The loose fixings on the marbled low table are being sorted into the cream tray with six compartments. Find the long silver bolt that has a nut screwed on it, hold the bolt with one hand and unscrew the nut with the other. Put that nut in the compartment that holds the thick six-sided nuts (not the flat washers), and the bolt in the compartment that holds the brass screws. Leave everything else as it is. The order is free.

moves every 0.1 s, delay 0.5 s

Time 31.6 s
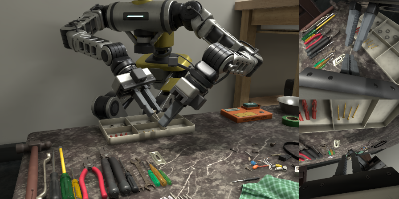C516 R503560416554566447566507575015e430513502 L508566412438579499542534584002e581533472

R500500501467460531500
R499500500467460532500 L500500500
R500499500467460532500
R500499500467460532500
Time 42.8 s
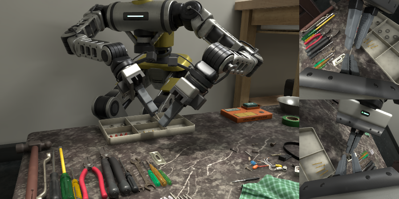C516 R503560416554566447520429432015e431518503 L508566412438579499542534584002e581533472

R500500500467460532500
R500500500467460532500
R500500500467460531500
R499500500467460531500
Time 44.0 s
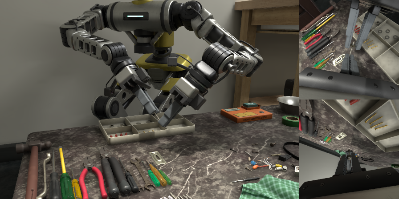C516 R503560416554565447518553583015e430512502 L508566412438579499542534584002e581533472

R500500500467460532500
R500500500467460532500
R500500500469463529500
R500500500481476519500
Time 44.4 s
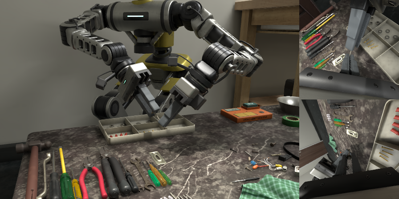C516 R503560417554566447447575539015e430511502 L507566412438579499542534584002e581533472

R500500500493491507500
hold
hold
R500500500514517487510
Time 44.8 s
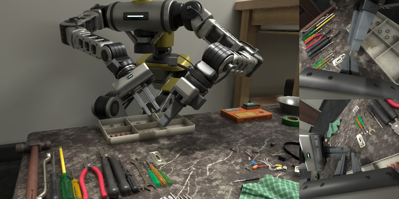C516 R503560417554566447416542466015e430511501 L508566412438579499542534584002e581533472

R499500500527533474508
R500500500532539469500
R500500500533539469500
R501500501534540468500
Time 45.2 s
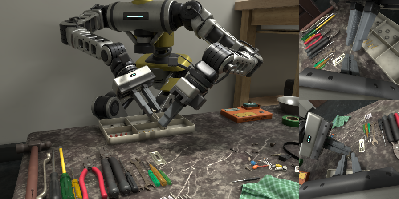C516 R503560417554566447418527450015e430511501 L508566412438579499542534584002e581533472

R500500500533540468500
R500500500533540468500
R499500500533540468500
R500500500533540469500
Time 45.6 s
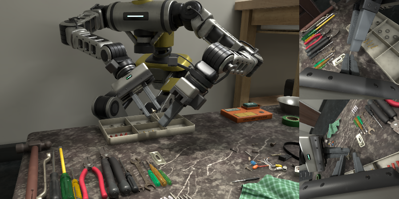C516 R503560416554566447425566505023e430511502 L508566412438579499542534584002e581533472

R500500500533540469500e500499500
R501500500533540468500
R500500500533540468500
R500500500533540468500
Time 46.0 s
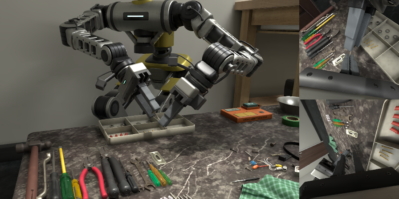C516 R503560417554565447483570569023e430512502 L508566412438579499542534584002e581533472

R500500500533540468500
R500500500533540468500
R500500500533540468500
R500500500533540468500
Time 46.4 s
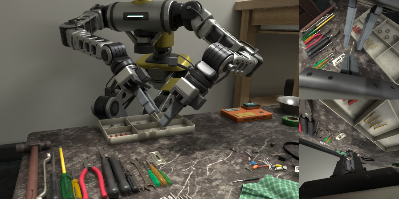C516 R503560417554566447554522581023e430513502 L508566412438579499542534584002e581533472

R500500500534540468500
R500500500534539469500e501501501
R500500500533539469500
R500500500533540469500
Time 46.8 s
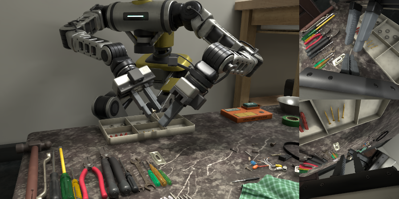C516 R503560417554565447584457532023e430515502 L508566412438579499542534584002e581533472

R500500500533540468500
R501500500533540468500
R500500500533540468500
R500500500533540469500
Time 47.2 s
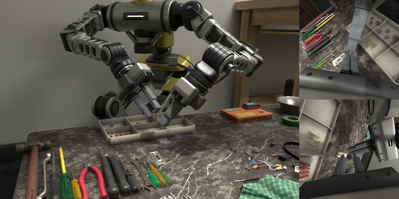C516 R503560417554566447552425459023e430516503 L508566412438579499542534584002e581533472

R500500500531537471500
R500500500520524481500
hold
R500500500501501499500
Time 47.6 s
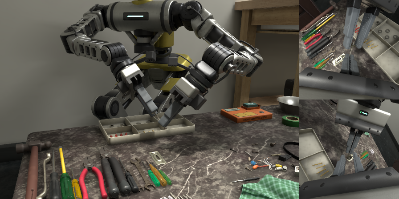C516 R503560417554565447480449416023e431519504 L508566412438579499542534584002e581533472

hold
R500500500498497502477
R500500500486484513500
R500500500474469525500
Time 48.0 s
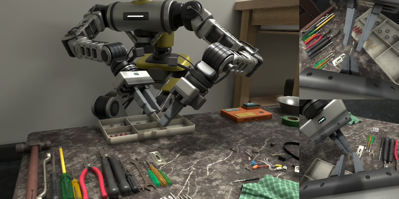C516 R503560417554566447434493425023e431521504 L508566412438579499542534584002e581533472

R500499500468462531500
R500499500467460532500
R500500500467460531500
R500500500467460531500
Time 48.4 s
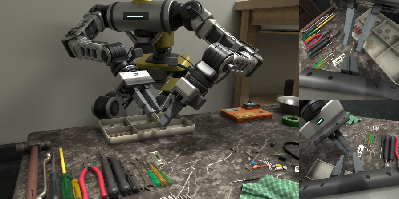C516 R503560417554566447438489423014e431521504 L508566412438579499542534584002e581533472

R500500500467460532500
R500500500467460532500
R500500501467460532500
R500500501467460531500
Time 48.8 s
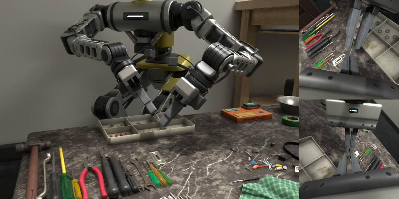C516 R503560417554566447502437423013e430518503 L508566412438579499542534584002e581533472

R500500501467460531500
R500500500467460532500
R500500500467460532500
R499500500467460532500
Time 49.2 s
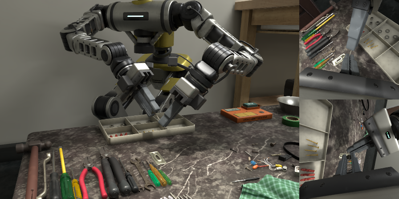C516 R503560416554566447567429479013e430515502 L508566412439579499542534584002e581533472

R499500501467460531500
R499500501467460532500
R499500500467460532500
R500500500467460532500
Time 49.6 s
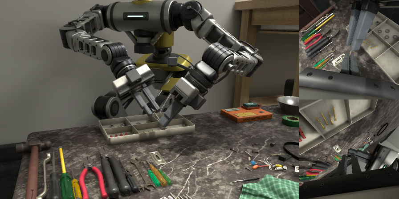C516 R503560417553566447582474551013e430513502 L508566412439579499542534584002e581533472

R499500500467460532500
R499500500467460532500
R499500500467460532500
R499500500467460532500
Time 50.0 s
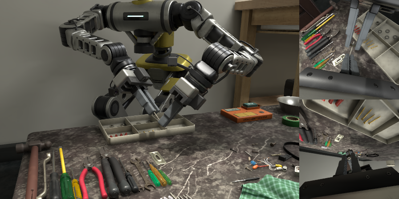C516 R503560417553566447536540585013e429512502 L507566412438579499542534584002e581533472

R499500500467460532500
R499500500467460532500
R500500500467460532500
R500499500469463530500
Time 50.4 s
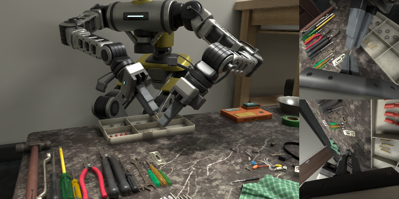C516 R503560417554565447463575555013e429511502 L507566412438579499542534584002e581533472

R500499500480476519500
hold
R499500500499499501500
hold
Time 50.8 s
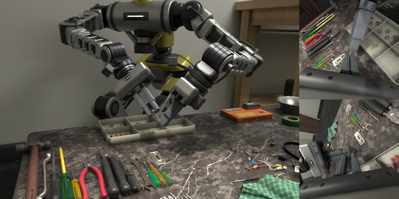C516 R503560417554565447418554483013e429510501 L507566412438579499542534584002e581533472

R499500500502503498510
R500500500514516487500
R500500500526531476500
R501500501532538470500 L500500500
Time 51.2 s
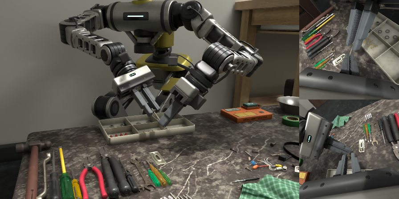C516 R503560417554566447418527450013e429510501 L508566412438579499542534584002e581533472

R501499501533540468500
R500500500533540468500
R500500500533540468500
R500500500533540468500
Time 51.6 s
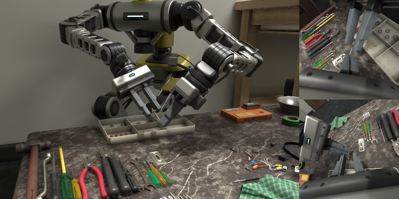C516 R503560417554566447416543468023e429510501 L508566412438579499542534584002e581533472

R500500500533540468500
R500501500533540469500
R500500500533540469500
R501500500533540468500e500500500
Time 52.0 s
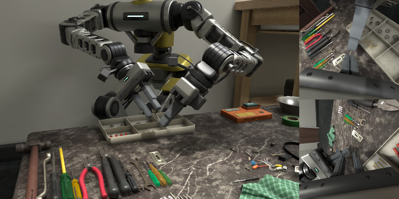C516 R503560417554566447448575541023e429511502 L508566412438579499542534584002e581533472

R500500500533540468500
R500500500533540468500
R500500500533540468500
R500500500533540468500
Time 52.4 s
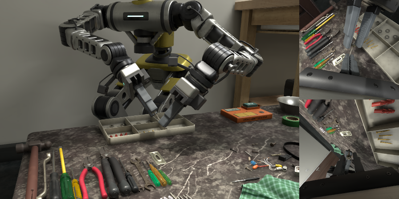C516 R503560417553566447520551584023e429512502 L508566412438579499542534584002e581533472

R500500499533540468500
R500500500533539469500
R500500500533539469500
R500500500533540468500
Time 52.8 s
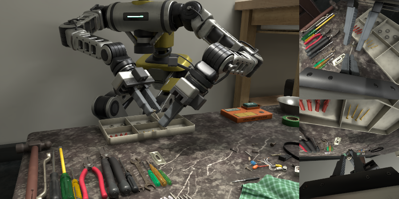C516 R503560417554566447576489563023e429513502 L508566412438579499542534584002e581533472

R500501500533540468500
R500500500534540468500
R500500500534540468500
R501500500533540469500e502503501
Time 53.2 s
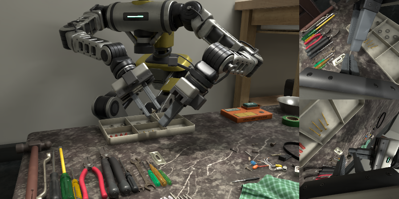C516 R503560417554566447576435496023e430515503 L508566412438579499542534584002e581533472

R501500500533540469500
R501500500533540468500
R499501500531537470500
R500500500520523481500
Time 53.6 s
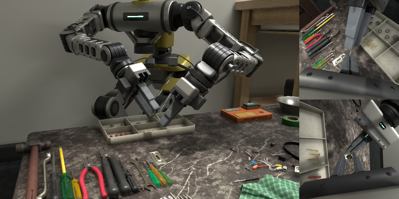C516 R503560417554566447518430431023e430518503 L508566412438579499542534584002e581533472

R500500500507509493500
hold
hold
R500500500486483514477
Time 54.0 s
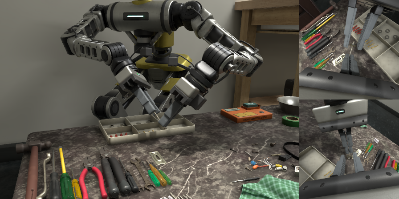C516 R503560417554565447447477418023e431520504 L508566412438579499542534584002e581533472

R500500500473467526500
R500499500468461531500
R500500500467460532500
R500500500466460532500
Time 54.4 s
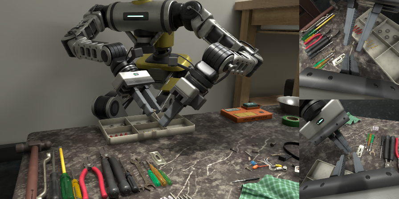C516 R503560417554565447434493425023e431521504 L508566412438579499542534584002e581533472

R500500500467460532500
R500499500467460532500
R500500500467460531500
R500500500467460531500
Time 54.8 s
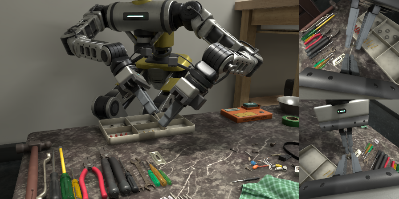C516 R503560417554566447483447417015e430518503 L508566412438579499542534584002e581533472

R500500500467460532500
R500500501466460532500
R500500501466460531500
R499500500467460531500
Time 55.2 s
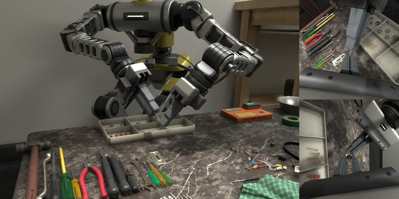C516 R503560417554566447554425462015e430515503 L508566412438579499542534584002e581533472

R499500500467460532500
R499500500467460532500
R500500500467460532500
R500500500467460532500
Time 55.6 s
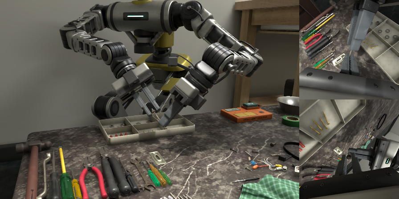C516 R503560417554565447584460536015e429514502 L508566412439579499542534584002e581533472

R499500501467460532500
R499500501467460532500
R499500500467460532500
R499500500467460532500
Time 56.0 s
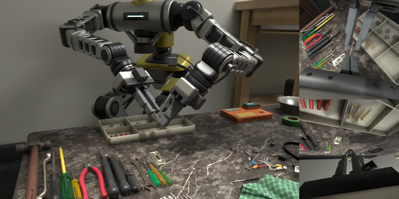C516 R503560417554565447551525582015e430512502 L507566412439579499542534584002e581533472

R499500500467460532500
R500500500467460532500
R500500500467460532500
R500499500467460532500
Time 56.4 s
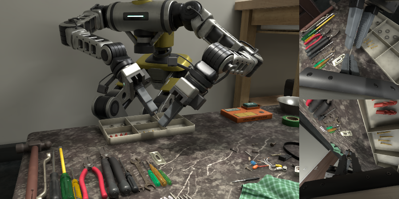C516 R503560417554566447479571567015e429511502 L507566412438579499542534584002e581533472

R499499500469463529500
R500500500481477519500
R500500500493491507500
hold
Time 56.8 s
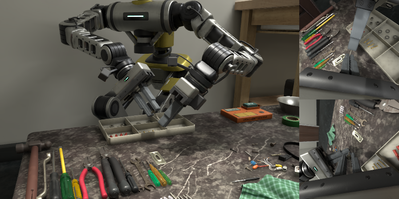C516 R503560417554566447423564501015e429510501 L507566412438579499542534584002e581533472

R499500500500500500500
R499500500502503498510
R499500500514517487508
R500500501526531475500
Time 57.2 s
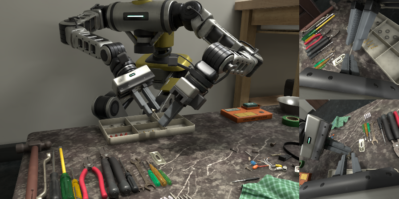C516 R503560417554566447418527450015e430510501 L508566412438579499542534584002e581533472

R501500501532538470500
R500500500533540469500
R500499500533540468500
R501500500533540468500
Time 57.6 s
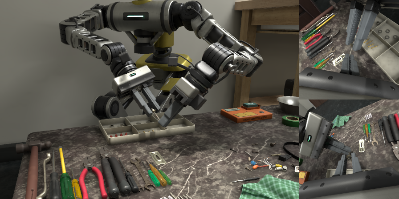C516 R503560417554566447417531454025e429510501 L508566412438579499542534584002e581533472

R500500500533540468500
R500500500533540468500
R500500500533540468500e500500500
R500500500533540468500
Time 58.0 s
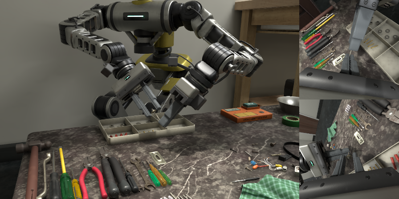C516 R503560417554566447434572523023e429511502 L508566412438579499542534584002e581533472

R500500500533540468500
R500501500534540468500
R500500500534540469500
R500500500533539469500
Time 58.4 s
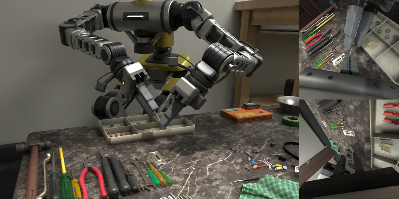C516 R503560417554565447501563578023e429512502 L508566412438579499542534584002e581533472

R500500500533540468500
R500500500533540468500
R500500500533540469500
R500500500533540469500
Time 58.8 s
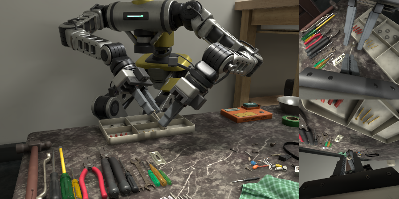C516 R503560417554566447566506575023e429513502 L508566412438579499542534584002e581533472

R501500500533540468500e501503500
R501500500533540468500
R500499500533540468500
R500500500533540468500
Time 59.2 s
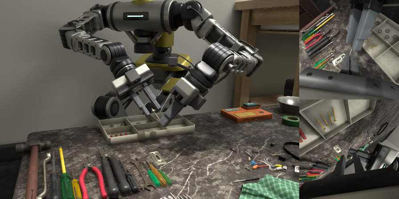C516 R503560417554566447582445516023e429515503 L508566412438579499542534584002e581533472

R499500500533540469500
R500500500534540469500
R501500500533540468500
R500501500531537470500
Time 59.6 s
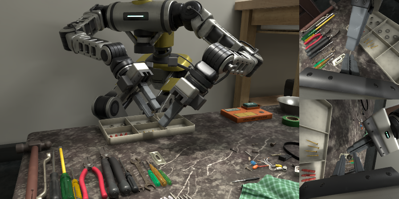C516 R503560417554565447536425444023e430516503 L508566412438579499542534584002e581533472

R499500500520523481500
R500499500507509493500
hold
hold
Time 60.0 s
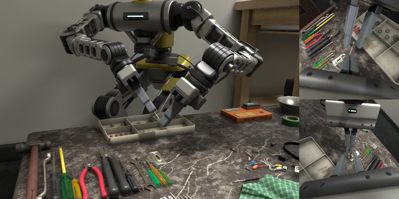C516 R503560417553566447463462415023e431519504 L508566412438579499542534584002e581533472

R499501500486483513477
R500500500473467526500
R500500500468461531500
R500499500467460532500
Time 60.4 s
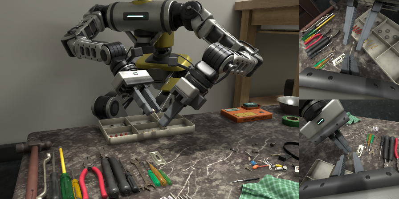C516 R503560417554566447435493425023e431521504 L508566412438579499542534584002e581533472

R500500500467460532500
R500500500467460532500
R500500500467460531500
R500500500467460531500
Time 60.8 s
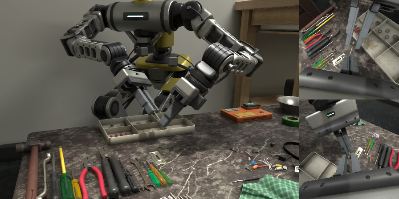C516 R503560417554566447466460415013e430519504 L508566412438579499542534584002e581533472

R500500500466460532500
R500500501466460532500
R500500501467460531500
R500500500467460531500
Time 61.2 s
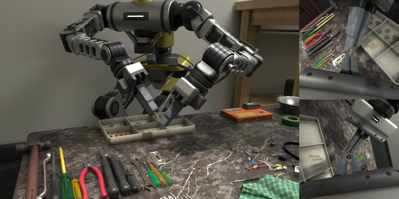C516 R503560417554566447539425446013e430516503 L508566412438579499542534584002e581533472

R500500500467460532500
R500500500467461532500
R500500500467461532500
R499500500467460532500
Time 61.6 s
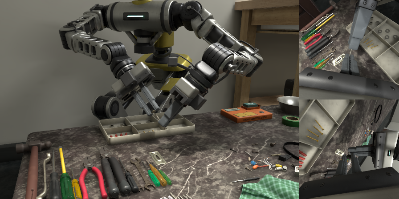C516 R503560417554565447583447518013e429514502 L508566412439579499542534584002e581533472

R499500500467460532500
R499500500467460532500
R499500500467460532500
R499500500467460532500
